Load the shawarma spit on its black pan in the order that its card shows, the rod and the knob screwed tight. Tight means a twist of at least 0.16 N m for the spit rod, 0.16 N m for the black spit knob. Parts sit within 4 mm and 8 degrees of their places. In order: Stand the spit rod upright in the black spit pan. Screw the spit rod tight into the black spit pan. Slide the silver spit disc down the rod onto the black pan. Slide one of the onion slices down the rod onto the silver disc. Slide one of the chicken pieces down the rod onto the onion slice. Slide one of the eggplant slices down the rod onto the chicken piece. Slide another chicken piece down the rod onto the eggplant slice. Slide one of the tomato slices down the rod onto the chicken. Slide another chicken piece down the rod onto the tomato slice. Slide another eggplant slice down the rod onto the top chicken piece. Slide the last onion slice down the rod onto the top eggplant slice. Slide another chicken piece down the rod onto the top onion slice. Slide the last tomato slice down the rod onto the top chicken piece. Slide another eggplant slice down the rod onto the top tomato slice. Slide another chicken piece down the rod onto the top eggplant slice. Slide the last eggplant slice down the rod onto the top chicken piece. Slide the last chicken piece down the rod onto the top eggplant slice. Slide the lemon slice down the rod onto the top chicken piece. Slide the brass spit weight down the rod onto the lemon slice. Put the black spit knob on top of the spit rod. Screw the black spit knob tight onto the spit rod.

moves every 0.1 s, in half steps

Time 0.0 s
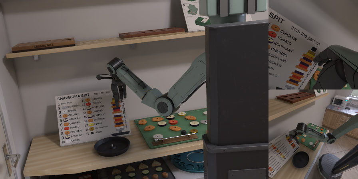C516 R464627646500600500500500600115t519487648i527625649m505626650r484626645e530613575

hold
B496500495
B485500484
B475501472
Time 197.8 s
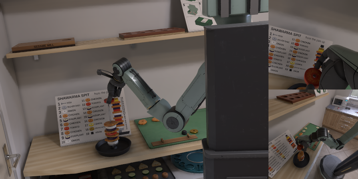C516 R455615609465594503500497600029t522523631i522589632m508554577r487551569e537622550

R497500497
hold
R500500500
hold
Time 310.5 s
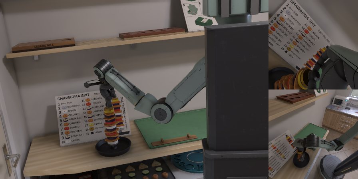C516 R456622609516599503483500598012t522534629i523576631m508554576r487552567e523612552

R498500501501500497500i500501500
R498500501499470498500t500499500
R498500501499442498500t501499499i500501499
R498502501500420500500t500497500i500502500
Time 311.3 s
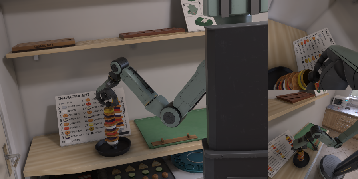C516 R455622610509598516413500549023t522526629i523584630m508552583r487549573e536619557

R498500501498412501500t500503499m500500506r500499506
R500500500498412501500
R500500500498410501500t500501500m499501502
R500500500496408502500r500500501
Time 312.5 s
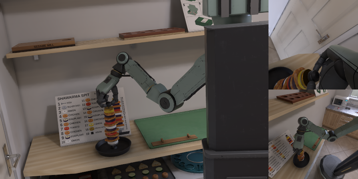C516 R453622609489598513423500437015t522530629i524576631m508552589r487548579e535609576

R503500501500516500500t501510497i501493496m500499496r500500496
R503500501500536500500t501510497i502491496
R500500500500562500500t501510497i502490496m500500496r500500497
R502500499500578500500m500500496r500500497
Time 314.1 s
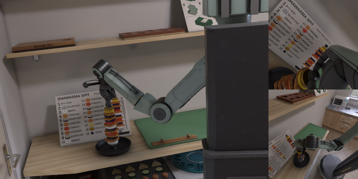C516 R456622609516599503486499599012t522534629i523577631m508553576r487551568e523611552

R498500501499480498500r500499500
R498502501499452498500t501499499i500500499
R499502503499428498500t501498499i500501499
R499502503500416500500t500495500i499504500
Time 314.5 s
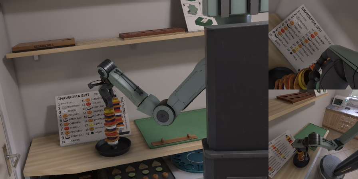C516 R456622609516598507462500592014t522532629i523578631m508553577r487550568e528615552

R501500502500412500500t499494500i499506500m500500506r500498505
R501500502498410501500m500499508r500498507
R498500501498410501500t500500499i500502500m500499509r500498508
R500502500498412501500t500503500m500500507r500500506
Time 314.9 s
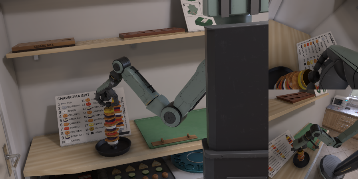C516 R455622610508598517408500540023t522526629i522584631m508552584r487548575e536619558

R500500500498412501500r500500504
R500500500498412501500m500501503
R500500500498412501500
R498500501498412501500i500498500r500500501
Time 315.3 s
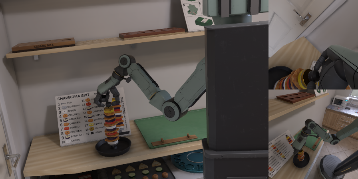C516 R454622609496598518403501474020t522529629i523584631m508552589r487548579e538615568

R498500501496426502500t500504500i500495500
R500500500496448500500i500495500
R502500499497472499500t501504500i501495500
R502498499500490500500t501498500i501495500
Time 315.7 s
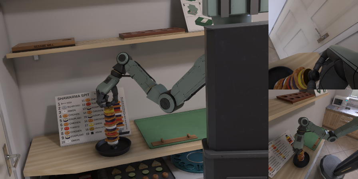C516 R454622609489598514422500437014t522532629i523578631m508553589r487548580e535609575

Rt500498500i501495500
Rt500502498i500497498m500500499r500500499
Rt500507497i501494496m500500496r500500497
R503500501500510500500t501511496i502491495r500500496
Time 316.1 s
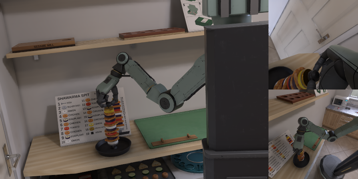C516 R453622609489598514423500437013t523532628i523576630m508553588r487548578e535609575

R502498499500524500500t501508497m500500496
R502498499500550500500t501509497i502489496m500500496r500500497
R500498500500574500500m500500496r500500497
R502498499500582500500m500500496r500500497
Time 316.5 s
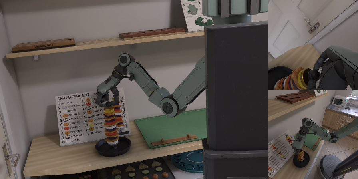C516 R454622610494599516408500461011t523534628i524576630m508553583r487548575e537614570

R502500499501584502500m500500496r500501497
R499500498501584502500m500500496r500501497
R499500498502584499500
R499500498502586499500m500501497r500501497
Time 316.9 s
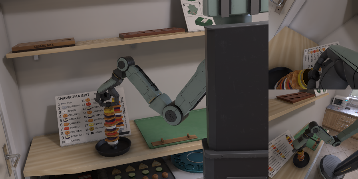C516 R455622610505599516405500532011t523534629i524576631m508553578r487549571e537619560

R499500498502586499500
R499500498502586499500
R499500498501586497500r500502499
R497500499501586497500
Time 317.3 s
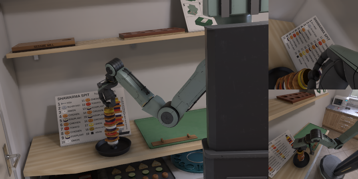C516 R456622610514599508445500584012t523534629i524576631m508554576r487551568e530617553

R497500499501582497500t501507497i501491496
R497498499502560499500t500503499i500497499r500499500
R497498499502530499500t500499500i501500500
R498500501501496497500i500501500
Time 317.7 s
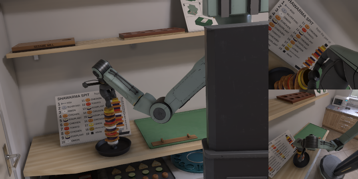C516 R456622609516599502487500599013t522533629i524577631m508554576r487551568e523611552

R496500502501468497500t501499499
R496500502499440498500t501499499i500501499
R498502501500420500500t501497500i500502500
R501500502500412500500t500494500i499507499m500499503r500499503
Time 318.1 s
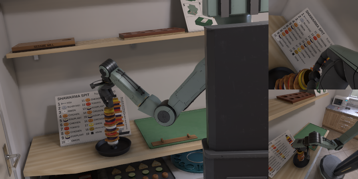C516 R455622609515598509447500585016t523531629i524579631m508554576r487551568e529616553

R501500502500410500500i499506500m500500507r500499506
R501500502498412501500t499498500i499503500m500500507r500499506
R500500500498412501500t500502500m500500507r500499507
R498500501498412501500m500499506r500499506
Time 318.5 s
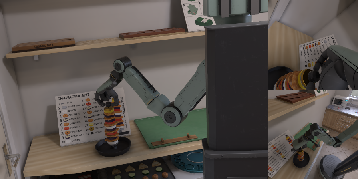C516 R455622610507598517405501533022t522527629i523584631m508553584r487549575e537619559

R498500501498412501500m500499506
R500500500496410502500t500501500
R500500500496410502500r500500501
R500500500498420501500t500502500i500496500
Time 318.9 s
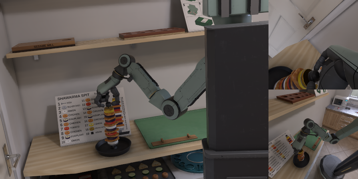C516 R454622610494598517406501465020t522529629i523583631m508552589r487548579e537614570

R500500500498438501500t500504500i501495500
R499500498497458499500t500504500i501495500
R501498497497482499500t500504500i501495500
R502498499498496501500t499498500i500495500
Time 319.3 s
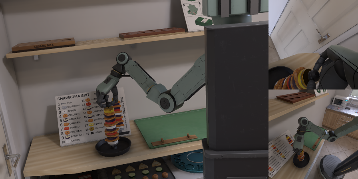C516 R454622609489598514423500437014t523532629i524578631m508552590r487548579e535609575

Rt500498499i500499499
Rt500503498i500497498m500500499r500500499
R501500502500506500500t500508497i501493496m500500496r500500496
R501500502500516500500t501510497i502490496
